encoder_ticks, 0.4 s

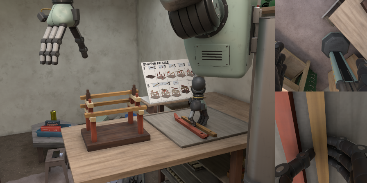R joints 68 86 -125 114 -36 -21 -123, 243 -454 25, -1 0 -100, -64 -77 0, 18, tips 0 -19 144, 23 17 146, 0 17 146, -23 18 146. L joints -15 138 28 121 -66 41 -121, 429 315 486, 0 0 -100, 0 -100 0, 126, tips 0 76 145, 23 -74 147, 0 -74 147, -23 -74 147. Torso joints 927. Base. Camera -117 880 559, 47 -85 -24, -88 -48 -3
2820,3024,626,3340,1641,1809,649,18,0,-19,144,23,17,146,0,17,146,-23,18,146,1879,3618,2365,3426,1295,2513,667,126,0,76,145,23,-74,147,0,-74,147,-23,-74,147,927,0,0,2048

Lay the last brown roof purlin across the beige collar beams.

2858,3063,672,3386,1548,1812,655,3,0,0,136,23,5,142,0,7,143,-23,7,142,1878,3617,2365,3425,1295,2513,667,126,0,76,145,23,-74,147,0,-74,147,-23,-74,147,927,0,0,2048
